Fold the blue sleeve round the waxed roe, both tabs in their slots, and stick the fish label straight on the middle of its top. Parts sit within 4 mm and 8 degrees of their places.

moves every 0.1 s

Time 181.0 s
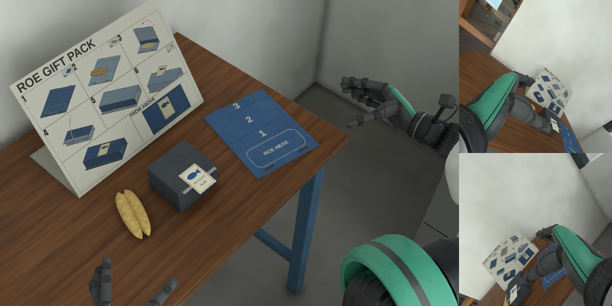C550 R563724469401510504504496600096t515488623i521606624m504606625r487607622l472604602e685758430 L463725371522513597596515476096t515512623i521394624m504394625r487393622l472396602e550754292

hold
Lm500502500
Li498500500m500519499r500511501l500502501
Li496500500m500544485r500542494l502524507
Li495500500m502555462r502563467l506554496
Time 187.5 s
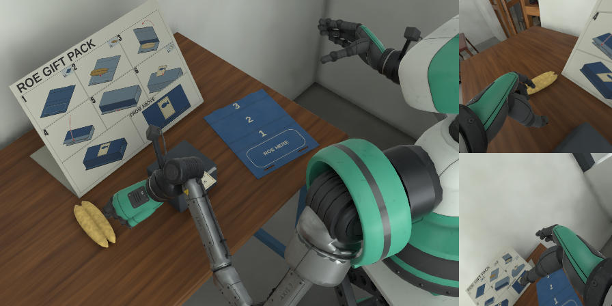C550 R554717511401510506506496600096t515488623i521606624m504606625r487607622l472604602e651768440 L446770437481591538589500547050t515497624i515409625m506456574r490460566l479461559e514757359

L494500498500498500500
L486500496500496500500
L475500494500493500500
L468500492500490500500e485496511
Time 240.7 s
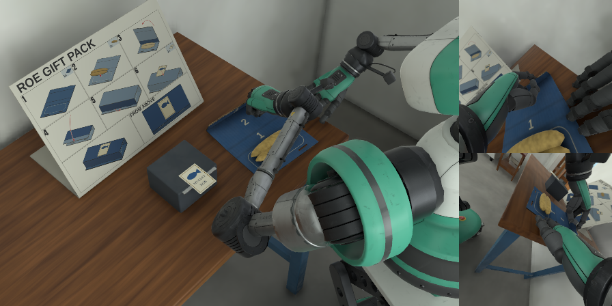C550 R562791522485599492419483444030t555604574i527643597m505654601r482644598l460623585e649713499 L523779514485597519563524426000t533422594i529392622m505460564r490462559l478463554e507751411

Li500509502
hold
Rm495471523 L502505498497500498500i500508502
L504506496496500497500
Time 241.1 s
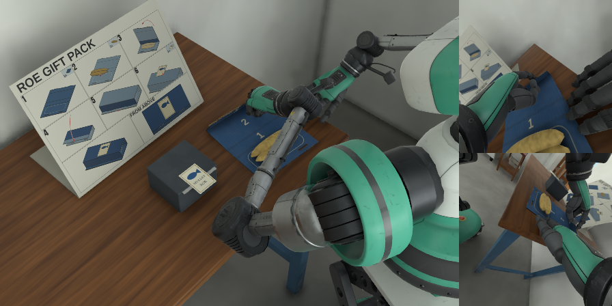C550 R562791522485599492419483444030t555604574i527643597m505654601r482644598l460623585e649713499 L523780513486597517564522426000t533422594i529390621m505460564r490462559l478463554e507751411

L505507495494500495500
Rm494471523 L506509494491500493500
L506509495491500493500i499512504
L504509497492500493500
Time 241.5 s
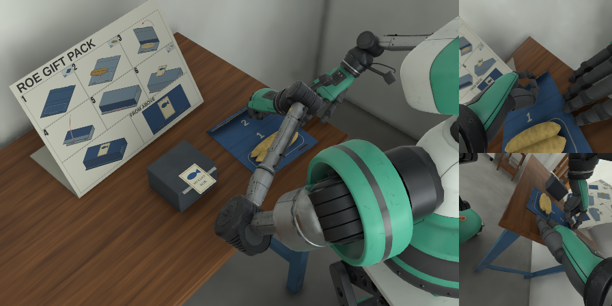C550 R563791522485599492419483444030t555604574i527643597m504654601r482644598l460623585e649713499 L525781511493599509566511425000t533422594i529388620m505460564r490462559l478463554e508751412

L503510498494500495500
Li499513505
Li499513505
L500506500497501499500i499513504
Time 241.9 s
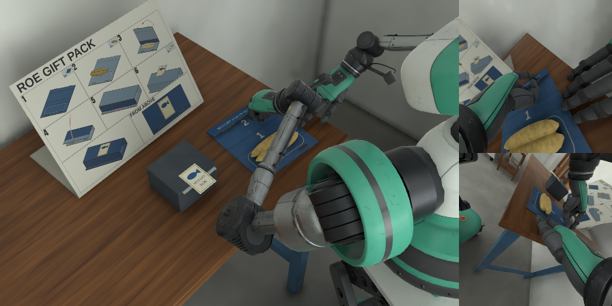C550 R563791521485599492419483444030t555604574i527643597m504654601r482644598l460623585e649713499 L526782511495600507566508425000t533422594i529390622m505460564r490462559l478463554e508752413

Rm496470523 L500506500i499512504
Li499511503
R501511501 L500507500
R501507501
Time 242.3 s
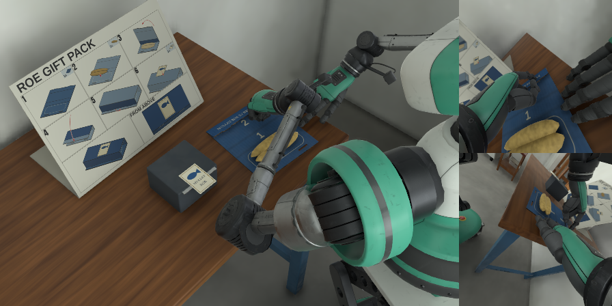C550 R562791521485599492419484444030t555604574i527643597m504653602r482644598l460623585e649713500 L525782511495600506566508425000t533422594i529391622m505460564r490462559l478463554e508751413

R500502501 L500508500i499511503
R498498500 L500508500
R497494499
R496492499m497476517 Li499509502
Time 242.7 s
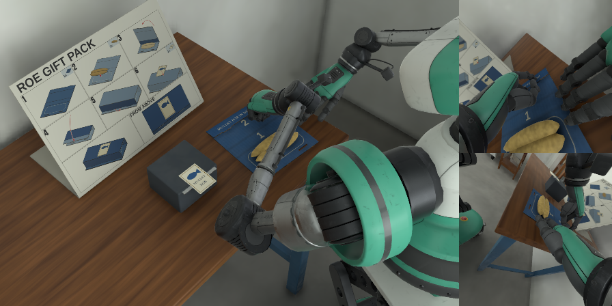C550 R561787520489599494419487443024t555604574i527643597m503642613r482644598l460623585e649710500 L525782511495600507566508425000t533422594i529392622m505460564r490462559l478463554e508752413

R498487501m497481512e498483503
R501481503m498489507e502481503
R509481503501499497500m499500500e507484502 L500505499
R517486502501494498500m503520486e510490501 L500500499i499508503
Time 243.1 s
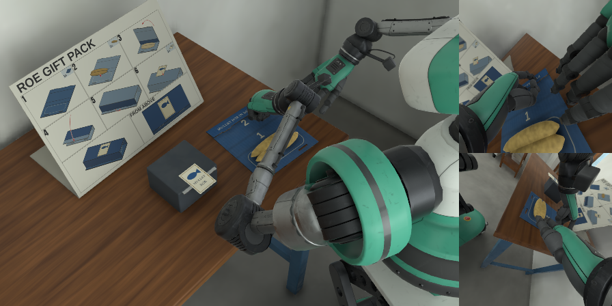C550 R563780521492600495419491442019t555604574i526643597m501632620r482644598l460623585e651704501 L525782511495600506566508425000t533422594i528392622m505460564r490462559l478463554e508752413

R520493501500492499500m504522483e510495500 L499495500
R517498500499492500500 L499489501497500498500
R511500500499495500500m501508492 L498484503i500505502
R505501500500497499500 L496480505498500498500i500504501
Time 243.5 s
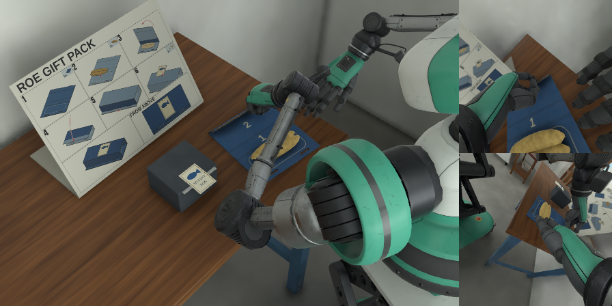C550 R569779521493600494425491435029t555604574i526643597m504652603r482644598l460623585e654703501 L525777512497600504566505425000t533422594i528397624m505460564r490462559l478463554e508750415

L494478507498500498500i500503501e496489513
Rm500501499 L492475509497500498500i500501500
L492477509497500498500i501493498
L494483507i501491497
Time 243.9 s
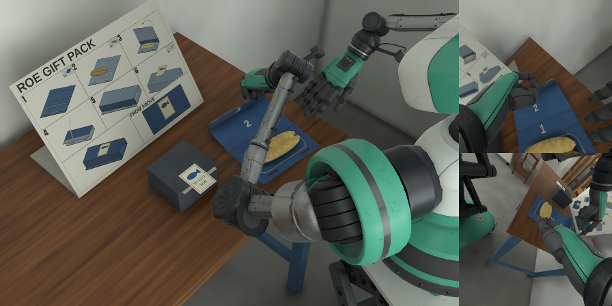C550 R569779521494600494425491434030t555604574i526643597m504654602r482644598l460623585e654703501 L522768515499600500566501425000t533422594i529395623m505460564r490462559l478463554e507746420

L496490504499500499500
hold
hold
Li500499500
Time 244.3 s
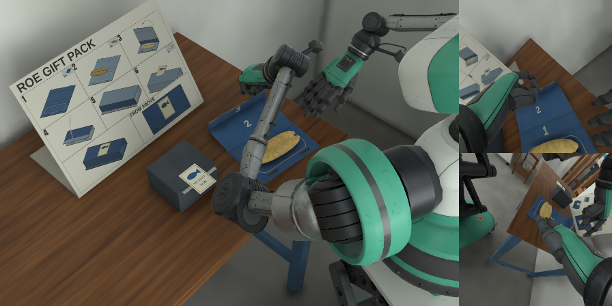C550 R569779521494600494425491434030t555604574i526643597m504654602r482644598l460623585e654703501 L521766516500600500566500425000t533422594i529391622m505460564r490462559l478463554e507745422

hold
L501500499
L501499498
hold
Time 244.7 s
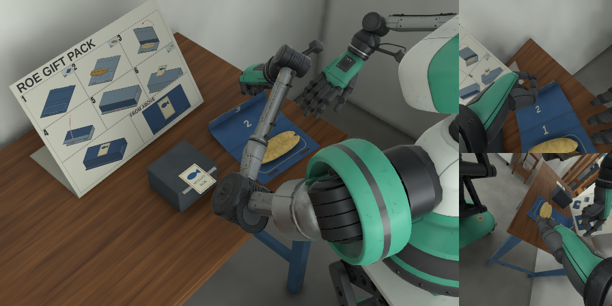C550 R569779521494600494425491434030t555604574i526643597m504654602r482644598l460623585e654703501 L521766515500600500566500425000t533422594i529390622m505460564r490462559l478463554e507745422

hold
hold
R500503496500501500500 L503500494501500499500
R499506492 L506500486502501498500
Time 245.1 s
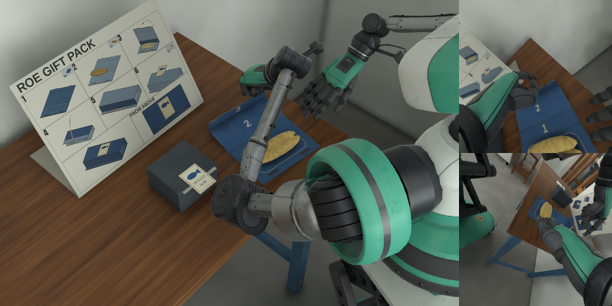C550 R569779520494600494425491435030t555604574i526643597m504654602r482644598l460623585e654703501 L521766515500600500566500425000t533422594i529390622m505460564r490462559l478463554e506745421

R497511486500502500500 L510500473504502496500
R496514483500503500500 L513501463505502494500
R497516485 L513506459507502492500
R498516491 L511512459508502490500
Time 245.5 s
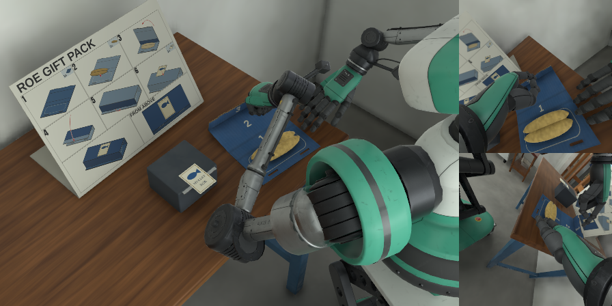C550 R568786514494600495423492437030t555604574i526643597m504654602r482644598l460623585e655705501 L527767499510599509563501423000t533422594i529390622m505460564r490462559l478463554e503751407

R499516497 L508517460509501489500e489507440
R500516500 L505520462509500489500
R501515501e496505499 L504520470507500491500
R502516500 L504520478505500493500
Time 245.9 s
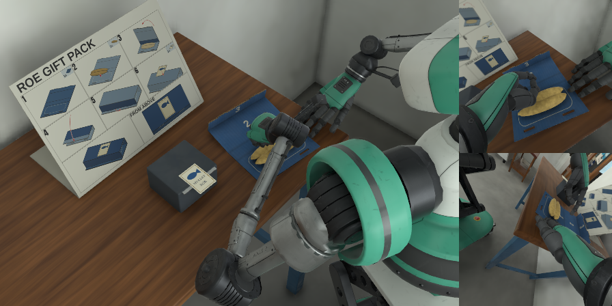C550 R568791514492600494423490437032t555604574i526644597m505658597r482645597l460623585e654709500 L530774486523595520563501422000t533422594i529390622m505460564r490462559l478463554e500752383

R502516500m500495506 L503520488
R501517500 L503520493
Ri501497503 L504515495
R501512499m499489513 L504508494
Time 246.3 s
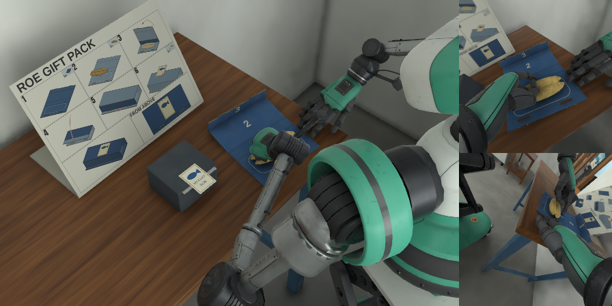C550 R568793514488599492423485438035t555604574i527647592m505661592r483648593l460623585e654712500 L532781482526594522563500423000t533422594i529390622m505460564r490462559l478463554e500752375

Ri500496505m499489514 L504503495
Ri500497504m499487516r500496505 L503501496
Ri500496505m499486517r500496505 L503501497i500499499
Ri500495506m499485518r500495506 L502501498
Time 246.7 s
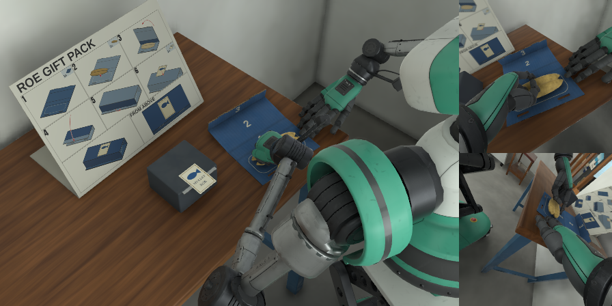C550 R568793514487599492423485438035t555604574i527646593m505660593r483647594l460623585e654712500 L533782480526594522563500423000t533422594i529389621m505460564r490462559l478463554e501752374

Ri500495506m499484519r500495506 Li500501500
R501511499i500495506m498483519r500494507 Li499502501
Ri500495507m498482520r500494507
Ri500494507m498483518 Li499502501
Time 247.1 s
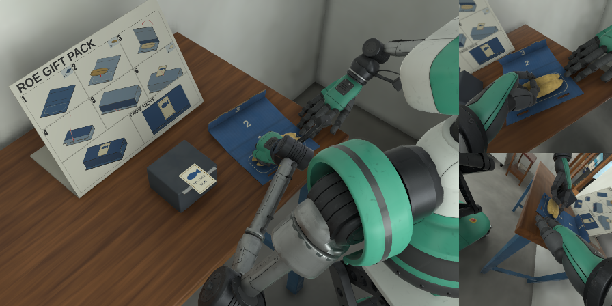C550 R568793514486599491424484438033t555604574i527645595m505659595r482646596l460623585e655712499 L534782480526594522563500423000t533422594i529389621m505460564r490462559l478463554e501752373

Ri500493508m498483518r500494507
Ri500496505m499483518
Ri500494506m499482518 Li500502500
Ri500496505m499481519 L499500502
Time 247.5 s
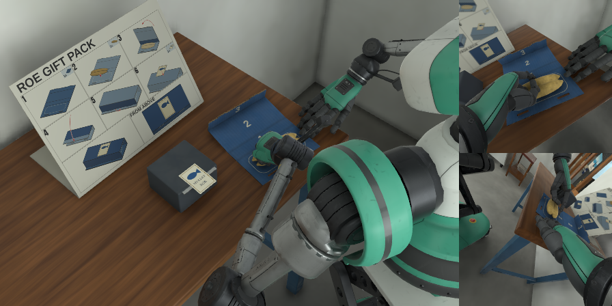C550 R567792514486599491424484437032t555604574i527644596m505657597r482645598l460623585e655712499 L534782480526594522563500423000t533422594i529391621m505460564r490462559l478463554e501752373

Ri500495505
Rm498480519
Rm498480520r500496504 Li500499500
Ri500494506m498479520
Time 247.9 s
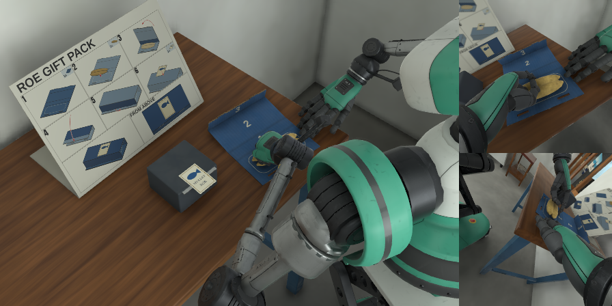C550 R567792514486599491424483437032t555604574i527643597m504657597r482644598l460623585e655712499 L534782480526594522563500423000t533422594i529391621m505460564r490462559l478463554e501752374

L497500503i500499500
Rm499478521 L495498505
Rm499477521 L493492508
L493482509498500501500
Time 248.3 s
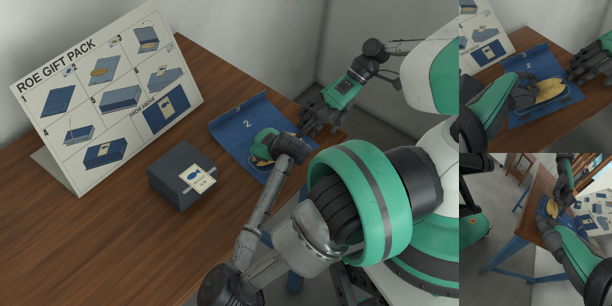C550 R567792514486599491424483437031t555604574i527643597m504657598r482644598l460623585e655712499 L532779482526594522563500423000t533422594i529390621m505460564r490462559l478463554e500752375

Ri501495505m499476522r500497503 L492476515497500503500
Ri501496505 L492475525495500506500
Rm499475522 L492479535493500508500
Rm499475523r500498502 L492481543492500509500
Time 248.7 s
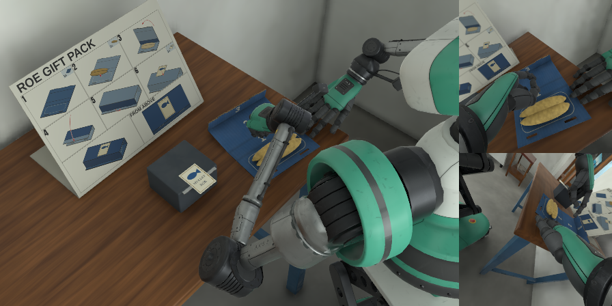C550 R567792514486599491424483438031t555604574i527643598m504656598r482644599l460623585e655712499 L528770492517597514563500423000t533422594i529390621m505460564r490462559l478463554e501753390

Ri500496503m498474523 L490485547491500509500e506490562
Ri500495505m498473523 L487489548491500507500
Ri500496503m498472524 L484495548490500504500
Rm499471525r500499502 L481502547490501501500
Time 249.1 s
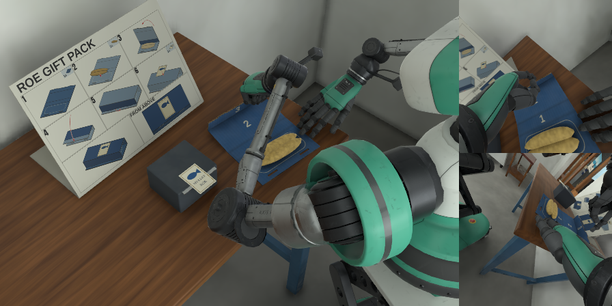C550 R567792514486599491424483437031t555604574i527642598m504656599r482643599l460623585e655712499 L523766509509600502563496423000t533422594i529390621m505460564r490462559l478463554e504748415

Rm499470525 L479507544490501499500
Rr500499501 L479509541491500498500
Ri500497503r501498502 L483507533494500498500
L488506523496500498500
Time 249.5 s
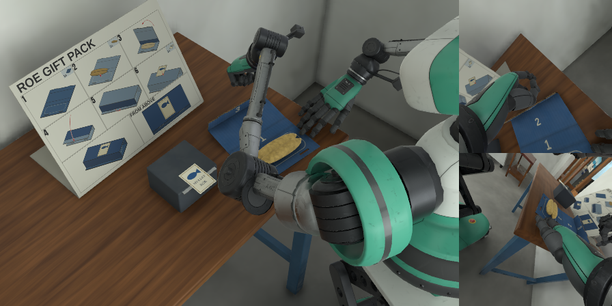C550 R567792514486599491424483437031t555604574i527642597m505656599r482644599l460623585e655712499 L516768525510599488562484423000t533422594i529390621m505460564r490462559l478463554e510739431

Ri500498503m498469525r501500500 L492504512
L497503506
Ri500497504
Rm498468525 L499502501
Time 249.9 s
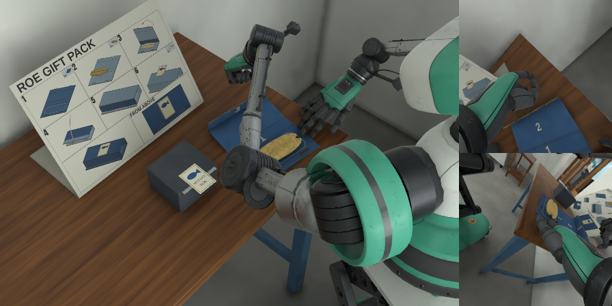C550 R567792514486599491424483437031t555604574i527642598m504656599r483644599l460623585e655712499 L515769528511598487562483424000t533422594i529390621m505460564r490462559l478463554e511737434

Ri500497503r500500499
Ri500498503
Ri500498502r500501499
L499502502
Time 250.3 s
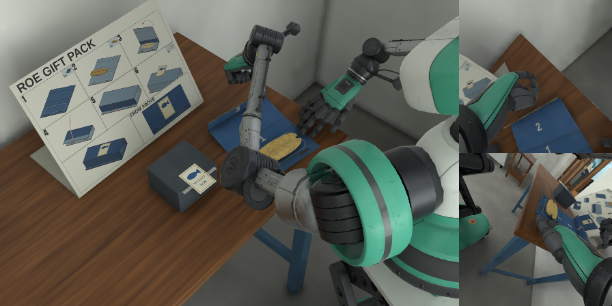C550 R567792514486599491424483437030t555604574i527642598m504655599r482644598l460623585e655712499 L514769528511599487562483424000t533422594i529390621m505460564r490462559l478463554e511737433

Ri500498502m499469525
Ri500499502
hold
Ri500499501
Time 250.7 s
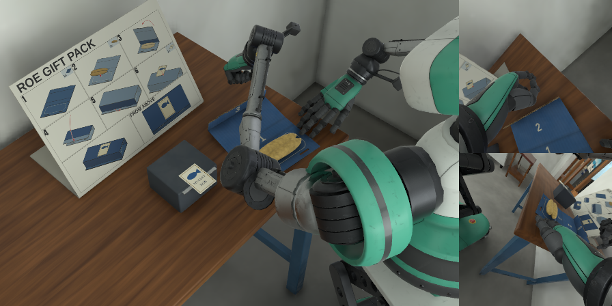C550 R567792514486599491424483437031t555604574i527643598m504656599r482645598l460623585e655712499 L514769528511599487562483424000t533422594i529390621m505460564r490462559l478463554e511737433

Ri500495505
Lt504497500i500494497m500501505r500501501
Ri501500500 Lt514491497i499487493m500495536r500503515l500501504
Ri501500499 Lt520484491i499475484m499451561r498481551l498496530
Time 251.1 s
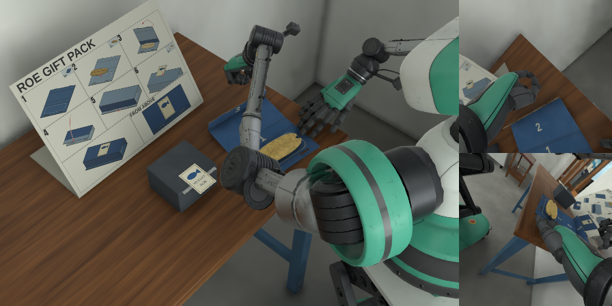C550 R567792514485598490424483437030t555604574i526642600m504655600r482645598l460623585e655712499 L514769528511599487562483424000t538419595i528384618m505462575r490464563l478463555e511737433

Ri501501498 Lt518480483i498474481m499401541r493427557l487462550
Ri501500498 Lt510481479i499483486m499400505r493394521l483421531
Ri501500498 Lt502488485i499491491m500435477r495413487l484420500
Ri501500497 Lt498494493i500497497m500483489r500469486l493460488
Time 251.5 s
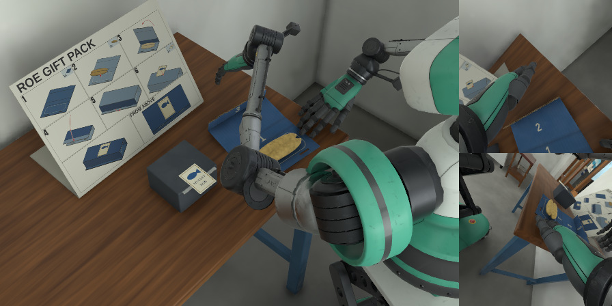C550 R567792514485598491424483437030t555604574i527642599m504655600r483645598l460623585e655712499 L514769528511599487562483424026t557396573i527358599m504353608r483361604l461386594e511737433

Lt499500500i499507505m500501500r500496496l500491493
Ri500500497 Lt503503503i498530515m501521511r501511507
Ri500501497 Lt503504504i497550510m501542510r502530510l503515506
Ri499501500 Lt505506505i498546500m501551500r503547504l505534506
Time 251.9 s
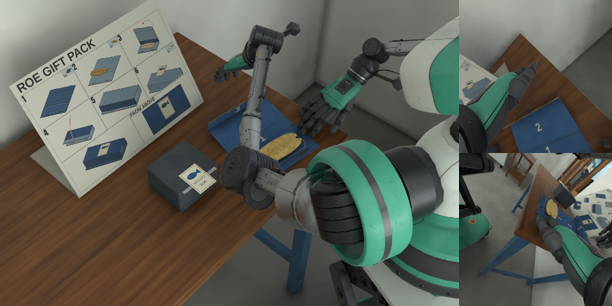C550 R567792514485599491424483437031t555604574i527643595m504656599r483645597l460623585e655712499 L514769528511599487562483424001t558398575i525389613m505376619r484375612l462388595e511737433

Ri500502500 Li499531492m500540492r502545495l505538500
Lt505505502i499513494r501526493l504528494
Ri500499502m500469525 Lt504503502
Lr500504498l501505497
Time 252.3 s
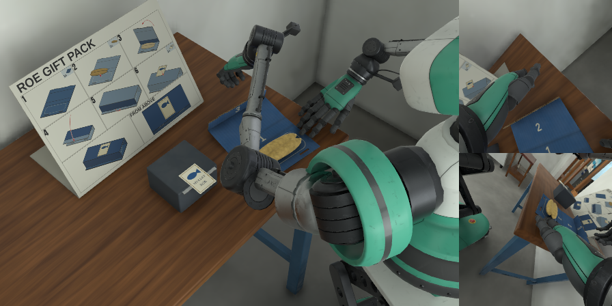C550 R567792514485599491424483437031t555604574i527644595m504656599r483645597l460623585e655712499 L514769528511599487562483424000t564404579i523419605m505416611r486420608l468429594e511737433

L499502501t501501501l500503498
L498507499500504500500l500502498
Rr499500500 L497512496500508501500
L495519492501511501500
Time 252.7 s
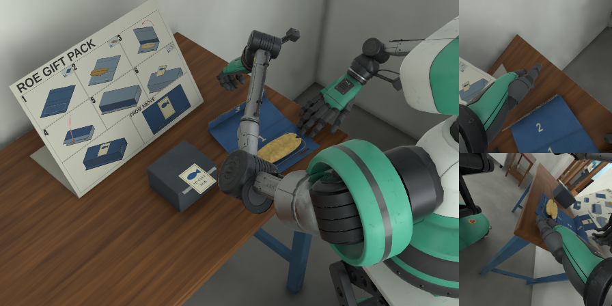C550 R567792514485599491424483437031t555604574i527644596m505656599r482645597l460623585e655712499 L514772526509599487557484419000t564404580i523419605m505416611r486422606l469431591e510738432

L493524489501514500500
L492527488501516500500
L494525488502515500500e487508478
Rm499469525r500499501 L499519488501510500500
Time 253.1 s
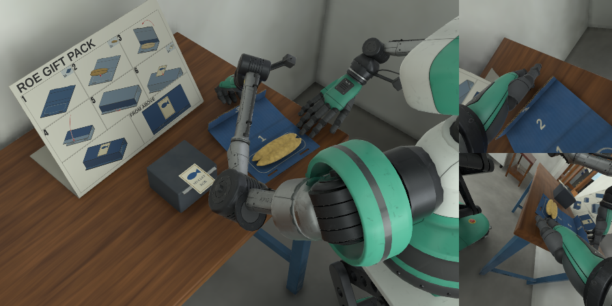C550 R567792514485599491424483437031t555604574i527644596m505656599r482645597l460623585e655712499 L511783521505599487538486409000t565404580i523419605m505416611r486422606l469431591e505743423

L505513488500505500500
L508507490500502500500
L509506490
Ri499500501 L508505490
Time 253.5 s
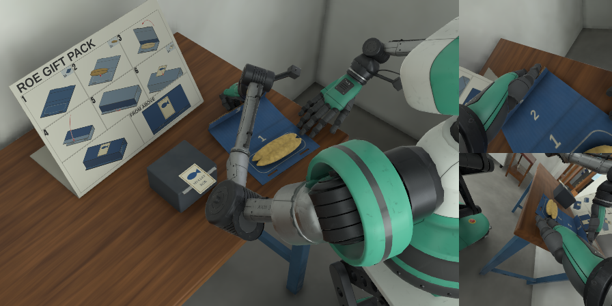C550 R567792514486599491424483437031t555604574i527644597m504656599r482645598l460623585e655712499 L514784516505599489536488407000t564404580i523419605m505416610r486422606l469431591e503745418

L508503490
L506497492m500500502
Ri500498503 L505491495
Ri500497503 L505484495500500500500
